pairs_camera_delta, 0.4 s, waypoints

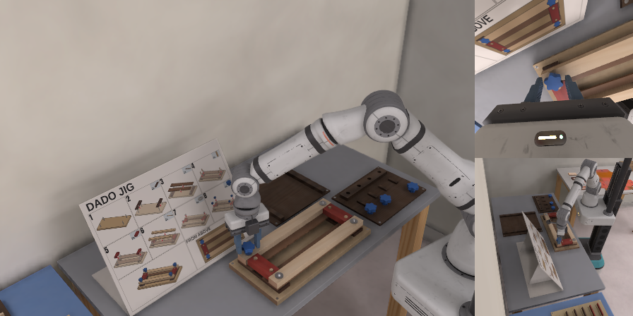R 29 244 1436, 4 84 55, 92 -24 31, 44. Base. Camera 1922, -4 -84 -55

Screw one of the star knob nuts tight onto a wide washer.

position x=+1 y=-1 z=+0 rotation rx=-0.5 ry=-11.1 rz=-7.3 | base forward=+0 left=+0 turn_left=+0.0
